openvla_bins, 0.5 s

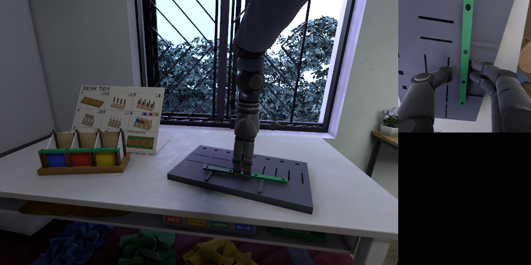R 141 108 659, 0 95 32, -33 30 -90, 27, tips 0 -25 177, 15 24 178, -15 24 178. Base. Camera 367, 1 -95 -31

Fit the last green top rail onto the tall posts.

128 138 131 128 128 128 45 128 128 128 128 128 128 128 128 128 128 128 128
